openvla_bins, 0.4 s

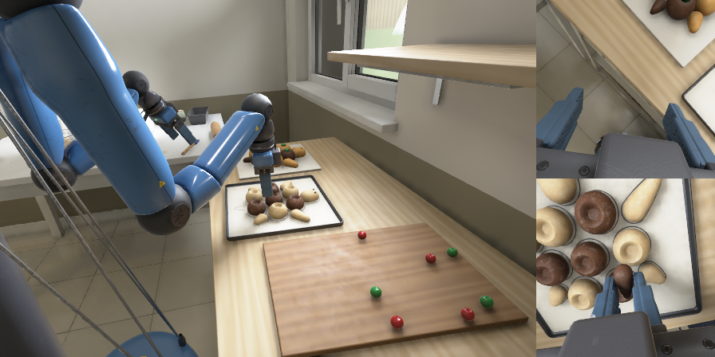R -3 30 814, 11 87 48, 5 48 -88, 20. L -293 -141 1009, 40 58 71, 74 24 -62, 94. Base. Camera 459, -6 -90 -43

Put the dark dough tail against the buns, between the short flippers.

72 126 159 122 112 124 52 128 128 128 128 128 128 255 128 128 128
